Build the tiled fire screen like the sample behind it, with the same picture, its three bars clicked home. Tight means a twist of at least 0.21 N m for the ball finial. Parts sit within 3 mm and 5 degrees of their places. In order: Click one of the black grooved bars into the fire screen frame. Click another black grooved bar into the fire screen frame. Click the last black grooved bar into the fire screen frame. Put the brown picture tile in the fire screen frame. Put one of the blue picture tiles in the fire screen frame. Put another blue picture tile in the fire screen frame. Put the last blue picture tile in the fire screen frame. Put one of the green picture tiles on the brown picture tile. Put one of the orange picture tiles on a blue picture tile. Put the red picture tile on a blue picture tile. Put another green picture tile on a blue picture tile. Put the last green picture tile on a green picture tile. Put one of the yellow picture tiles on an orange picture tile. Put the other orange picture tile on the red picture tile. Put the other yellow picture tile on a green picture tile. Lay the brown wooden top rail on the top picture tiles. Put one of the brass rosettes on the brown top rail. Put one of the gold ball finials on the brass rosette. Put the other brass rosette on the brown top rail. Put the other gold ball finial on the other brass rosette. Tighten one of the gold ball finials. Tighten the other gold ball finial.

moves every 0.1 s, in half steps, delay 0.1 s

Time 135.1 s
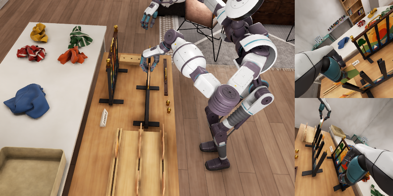C543 R518754722489599488436483425041t521527653i530588655m506588654e630728812 L518753589496600493600503494003t521454653i530431654m506431654e602721492

L500516500
L500512502500500500500
L499506504504500501500
L500506500508500501500
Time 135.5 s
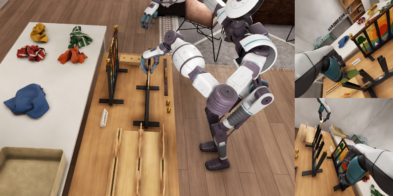C543 R518754722489599488436483425041t521527653i530588655m506588654e630728812 L518756589496599488600503494003t521454653i530431654m506431654e601722493

L501506494512500500500
L502510488514500500500
L500514486514500500500
L500520488510500500500
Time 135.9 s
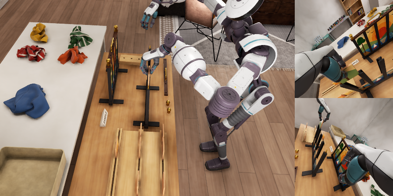C543 R518754722488599488436483425041t521527653i530588655m506588654e630728812 L518758588496600495600504494003t521454653i530431654m506431654e604725490

L500522490506500499500
L499514496e512500492
L500506498502500500500e504498499
Le505496497
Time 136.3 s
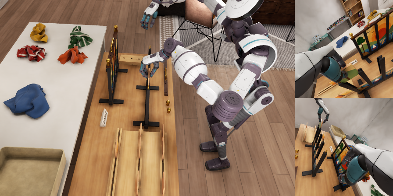C543 R518754722489599488436483425041t521527653i530588655m506588654e630728812 L518762586496600500600504494003t521454653i530431654m506431654e608727488

hold
L500498500
L500510500
L500526502t501483494m501507497
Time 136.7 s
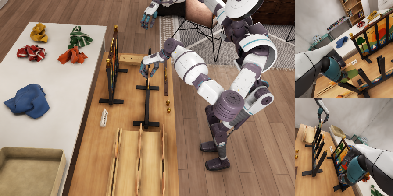C543 R519754722488599488436483425041t521527653i530588655m506588654e630728812 L518762586496600501600504494003t521454653i530431654m506431654e608727488

L500552500
L500576500
L500594500
L500602500e506538499
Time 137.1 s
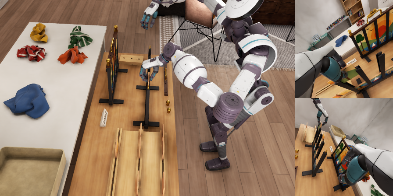C543 R519754722489599488436483425041t521527653i530588655m506588654e630728812 L518771587496600501600504494003t521454653i530431654m506431654e609731487

L500604500e509538497
L500604500e506540501
L500596500e503542505
L500584500e504536503
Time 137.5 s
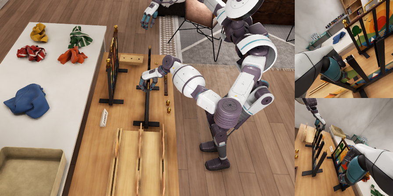C543 R519754722488599488436483425041t521527653i530588655m506588654e630729812 L518792587496600500600504494003t521454653i530431654m506431654e610739487

L500562500e504528503
L502544500e502518502
L500524502t500491497i500506498m500504498
Lt500501500i500501500m500501500
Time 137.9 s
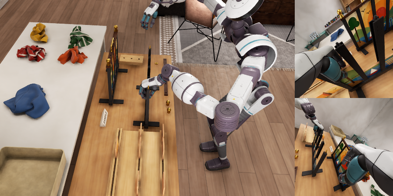C543 R518754722488599488436483425041t521527653i530588655m506588654e630729812 L518805587496600500600504494003t521454653i530431654m506431654e611745488

Li500499500m500499500
hold
Lt500500499i500499500m500498500
Lt500501500i500499500
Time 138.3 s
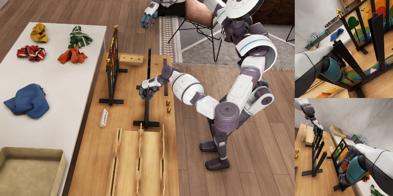C543 R519754722488599488436483425041t521527653i530588655m506588654e630729812 L518807587496600501600504494006t521456653i530430655m506430654e611746488

Lt500504500i500495500m500495500
Lt500505500m500496500
Lt500503500m500496500
Lt501500500
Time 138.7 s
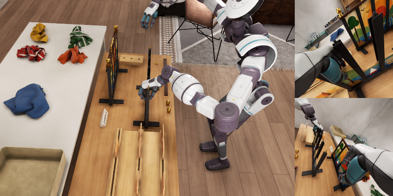C543 R519754722488599488436483425041t521527653i530588655m506588654e630729812 L518807587496600501600504494014t521460653i530425655m506426654e611746488

Lt500499500
hold
hold
L500478500t500504500i500496500m500496500
L500458500i500495500m500495500
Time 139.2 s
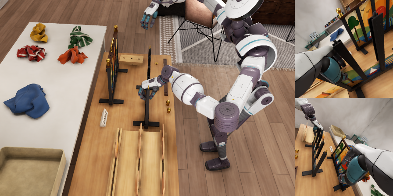C543 R519754722488599488436483425041t521527653i530588655m506588654e630729812 L518807587496600501600504494015t521460653i530424655m506424654e611746488

L502446500t500504500i500496500
L510454500
L535462498
L561470498e532480481
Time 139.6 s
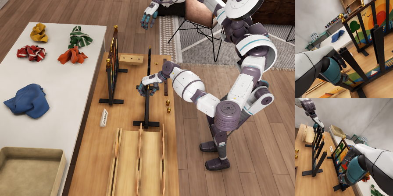C543 R519754722488599488436483425041t521527653i530588655m506588654e630729812 L518798587496600501600504494024t521464653i530420655m506419654e611743487

L584478496e544482477
L591484489e558484471
L581496479
L559508463
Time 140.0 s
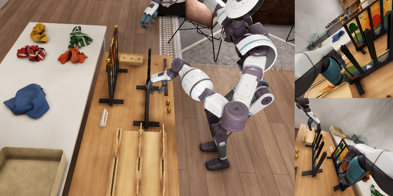C543 R519754722488599488436483425041t521527653i530588655m506588654e630729812 L533793586495600501600505494024t521464653i530420655m506419654e620739482

L534522443
L517534424500498498500
L502544413
L489546411500498498500
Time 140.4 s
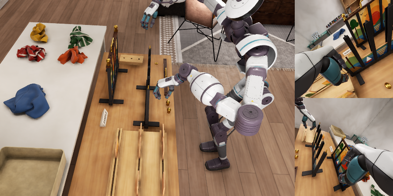C543 R518754722488599488436483425041t521527653i530588655m506588654e630729812 L542797575496600501600504494024t521464653i530420655m506419654e635739476

L471548410e551490486
L456550409
L446550410500498500500
L444552411
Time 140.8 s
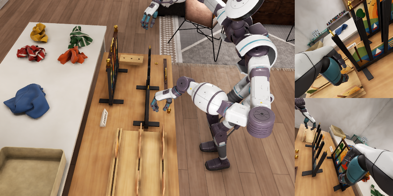C543 R519754722488599488436483425041t521527653i530588655m506588654e630729812 L537806557497600501600503495024t521464653i530420655m506419654e646738473

L442550413
L440550413
L437548414
L437548416
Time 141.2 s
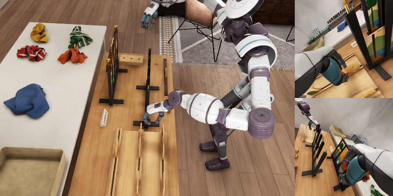C543 R519754722488599488436483425041t521527653i530588655m506588654e630729812 L525816539497600501600503496024t521464653i530420655m506419654e646740473

L437548418e472508508
L438544423
L449534439
L467526458
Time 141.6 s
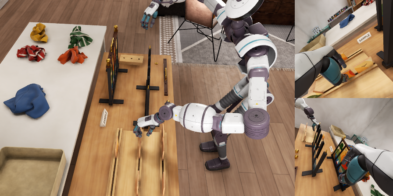C543 R518754722488599488436483425041t521527653i530588655m506588654e630728812 L512826523497600501600503496024t521464653i530420655m506419654e641742475

L481512479
hold
hold
hold
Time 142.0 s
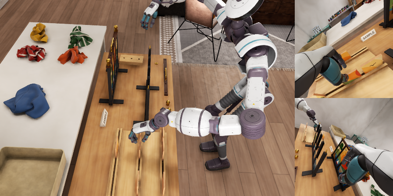C543 R518754722489599488436483425041t521527653i530588655m506588654e630728812 L508830517497600501600503496024t521464653i530420655m506419654e638743476

hold
L500514500t500499500i500502500m500502500
L502528500500498500500m500501500
L502544500t501493499i500505499m500502499
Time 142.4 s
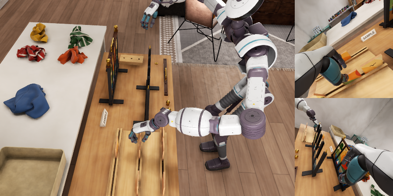C543 R519754722488599488436483425041t521527653i530588655m506588654e630728812 L508830517496600500600504496024t521464653i530420655m506420654e638743476

L502548498t500498500i500501500m500502500
L500542500t501496499i500503499
L502532500t500502501i500499501m500500501
L500516500t500499500i500502500m500501500
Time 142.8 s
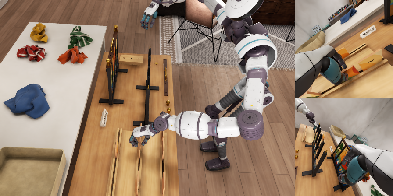C543 R518754722489599488436483425041t521527653i530588655m506588654e630728812 L508839517497600500600503497017t522460652i530423654m506422654e637747476

Lt500502501i500499501m499500500
Li500499500
Lt500500501i500502500m500502500
Lt500495500i500506500m500505500
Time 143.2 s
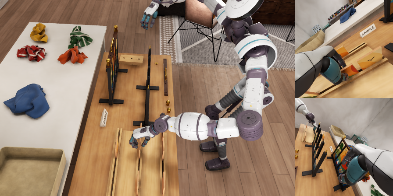C543 R519754722488599488436483425041t521527653i530588655m506588654e630728812 L508841517497600500600503497019t522462653i530423655m505422655e637747477

Lt500494500m500505500
Lt500494500i500506500m500505500
Lt500495500i500506500m500505500
Lt500497500m500505500
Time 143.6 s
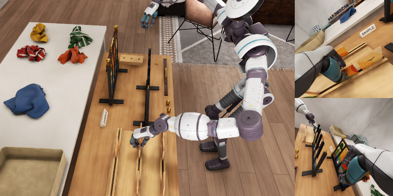C543 R519754722488599488436483425041t521527653i530588655m506588654e630728812 L508841517497600500600503497007t522456654i530430655m505428655e637747477

Lt500500499i500501499m500506499
Lt500493498i500505498m500501499
Lt501485495i500509496m501502498
Lt502478493i500513495m501504497
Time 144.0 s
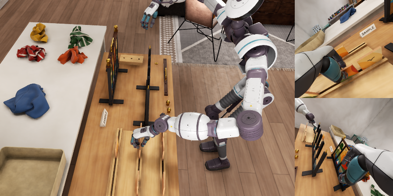C543 R519754722489599488436483425041t521527653i530588655m506588654e630728812 L508841517497600500600503497004t522456654i530432655m505431655e637747477

Lt502479493i499514495m501506497
hold
hold
L500476500
L500450500e509476493
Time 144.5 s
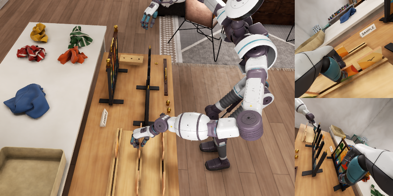C543 R519754722489599488436483425041t521527653i530588655m506588654e630728812 L508841517497600500600503497003t521454653i529432655m506431654e637747477

L492414499e512468492
L488394498e507466493
L480382497e501468496
L478386496500498500500e496468497
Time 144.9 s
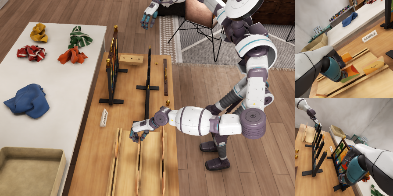C543 R519754722488599488436483425041t521527653i530588655m506588654e630729812 L506824517496600500600504497003t521454653i529432655m506431654e639742475

L480394511e490472500
L485400528
L489400551
L497406568
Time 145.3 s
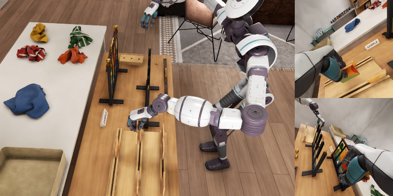C543 R518754722489599488436483425041t521527653i530588655m506588654e630728812 L503803520496600500600504498003t521454653i529432655m506431654e637737475

L500410585
L503418590e462478512
L504422594e462476512
L506426596e453478516
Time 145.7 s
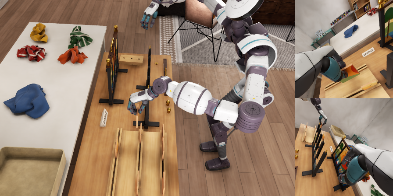C543 R519754722489599488436483425041t521527653i530588655m506588654e630728812 L503785536496600500600504498003t521454653i529432655m506431654e632733477

L507430601e450480518
L507434601e446480521
L507432603e443476525
L511436603e441480527
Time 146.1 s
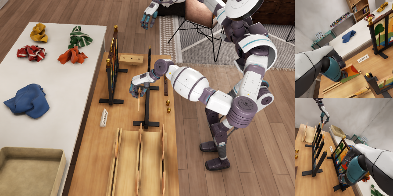C543 R518754722489599488436483425041t521527653i530588655m506588654e630728812 L504771556496600500600504498003t521454653i529432655m506431654e623729480

L513438606e438476530
L515444606e435476534
L514440608e435466538
L516444608502500500500
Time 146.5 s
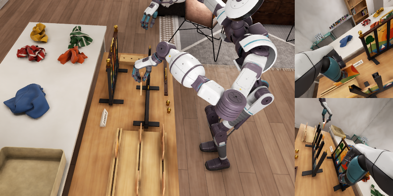C543 R518754722489599488436483425041t521527653i530588655m506588654e630729812 L507759578496600501600504498003t521454653i529432655m506431654e610724486

L522452609
L526458610
L530468609e434468556
L533478605e440468553
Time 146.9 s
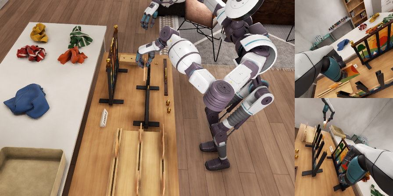C543 R519754722489599488436483425041t521527653i530588655m506588654e630729812 L512750599495600501600505498003t521454653i529432655m506431654e597719496

L533492583
L527502555
L516504523
L505502507
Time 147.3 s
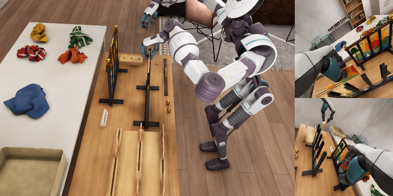C543 R518754722489599488436483425041t521527653i530588655m506588654e630729812 L518748615495600501600505498003t521454653i529432655m506431654e587714505

hold
hold
Lt503480493
hold
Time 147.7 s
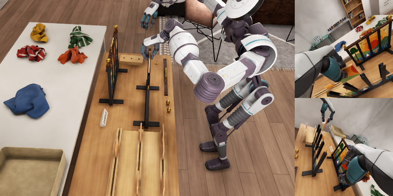C543 R518754722489599488436483425041t521527653i530588655m506588654e630729812 L518748615496600501600504498003t521454653i529432655m506431654e587715506

hold
hold
L502506502496498501500
L501514506492498501500
L502520511490498500500
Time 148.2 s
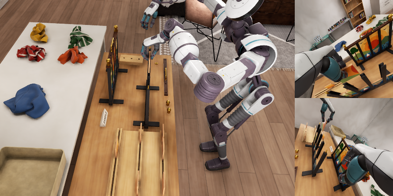C543 R519754722488599488436483425041t521527653i530588655m506588654e630729812 L518749615495600500600505499003t521454653i529432655m506431654e586715506

L500520510490498500500
L501520508488500500500
L499516504486500500500
L500514502490500500500
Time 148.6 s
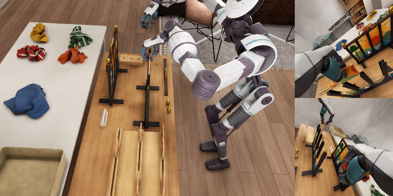C543 R518754722489599488436483425041t521527653i530588655m506588654e630729812 L518754616495600492600505499003t521454653i529432655m506431654e583714509

L500516500
L502514502
L502508502502500500500
L500504500508500499500
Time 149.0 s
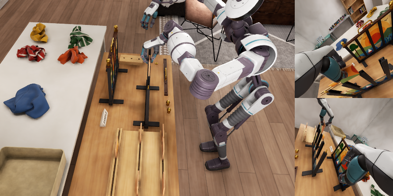C543 R518754722489599488436483425041t521527653i530588655m506588654e630729812 L518756617495599489600505499003t521454653i529432655m506431654e581715511

L499506492512500500500
L500510486514500500500
L500514486514500500500e525516474
L500518488510500500500
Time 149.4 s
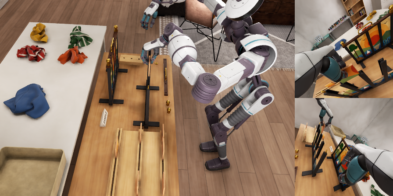C543 R519754722488599488436483425041t521527653i530588655m506588654e630728812 L518758615495600497600505499003t521454653i529432655m506431654e584718508

L499518492506500499500
L501514496504500501500
L500506498502500500500
hold
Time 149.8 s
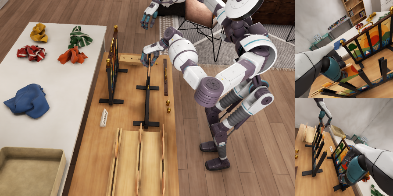C543 R518754722489599488436483425041t521527653i530588655m506588654e630729812 L518761614495600501600505500003t521454653i529432655m506431654e587721504

hold
L500516500
L500538500
L500570500t504480493m500505498
L498586500e503540496
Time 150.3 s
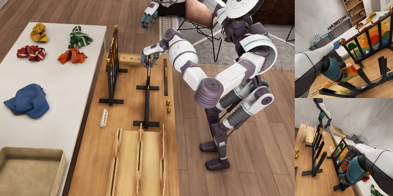C543 R519754722488599488436483425041t521527653i530588655m506588654e630729812 L518765614496600501600504499003t521454653i529432655m506431654e587723504

L500600498e505546497
L500602498e504548499
L500606498e504554499
L500604500e504552501
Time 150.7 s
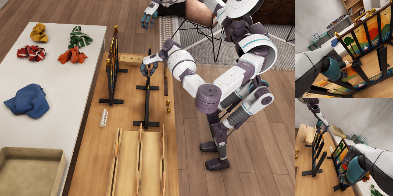C543 R519754722488599488436483425041t521527653i530588655m506588654e630728812 L518783614496600501600504499003t522454653i529432655m506431654e588732503

L500588500e504546501
L500572500e504538503
L500552498e504528501
L500534500t503485495i500511496m500504498e502516500
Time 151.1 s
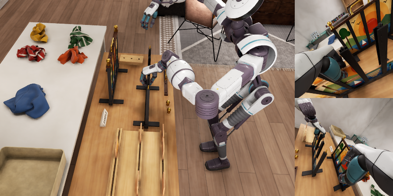C543 R518754722489599488436483425041t521527653i530588655m506588654e630729812 L519802614496600501600504499003t522454653i529432655m506431654e588742504

Lt501495499i500504499m500501500e502510500
L500506500t500501500i500499500m500499500
hold
Li500499500m500499500
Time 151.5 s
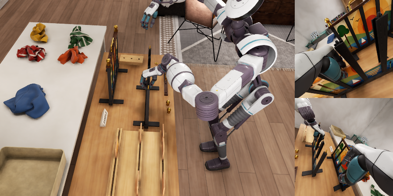C543 R519754722488599488436483425041t521527653i530588655m506588654e630728812 L519806614495600501600505499005t522456654i530431655m506430655e589744504

Lt500501500i500499500m500499500
Lt500503500i500497500m500497500
Lt500506499i500492499m500495499
Lt500504500i500494500m500496500
Lt500501500i500497500
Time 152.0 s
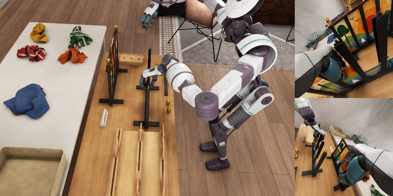C543 R519754722489599488436483425041t521527653i530588655m506588654e630728812 L519807614495600501600505499012t521459653i530427655m506427654e589744504

hold
hold
L500478500t500501500i500499500m500499500
L500456500t500504500i500496500m500495500
L502446500
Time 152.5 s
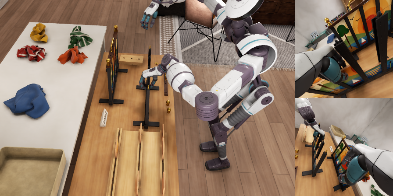C543 R518754722489599488436483425041t521527653i530588655m506588654e630728812 L519806614496600501600504499016t521461653i530424655m506424655e589744504

L512452500m500497500e501472496
L536464500e508476489
L563470498e517484481
L584480494e527492474
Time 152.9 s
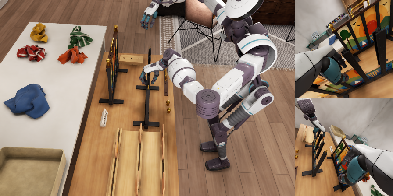C543 R518754722489599488436483425041t521527653i530588655m506588654e630728812 L521796614495600501600505499024t521464653i530420655m506420655e589738503

L589486489e531492471
L577494478
L558504467
L538512445
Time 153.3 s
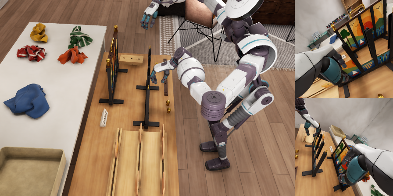C543 R519754722488599488436483425041t521527653i530588655m506588654e630728812 L538793611495600502600505499024t521464653i530420655m506420655e595737497

L525518425e582496445
L514522403e604494438
L510524390e620494435
L509528384e628496440
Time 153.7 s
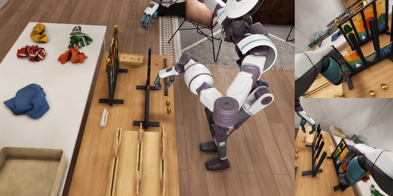C543 R518754722488599488436483425041t521527653i530588655m506588654e630728812 L543796598495600501600505499024t521464653i530420655m506420655e611737486

L507528384e626492450
L503528385500502500500e623488458
L501526385
L501528385
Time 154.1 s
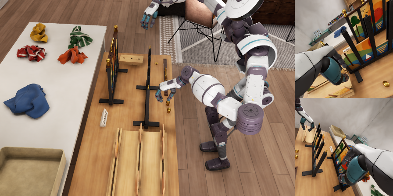C543 R519754722488599488436483425041t521527653i530588655m506588654e630728812 L545801574496600501600505499024t521464653i530420655m506420655e636736475

L501526385
L501526385498500500500
L501528385
L499528384
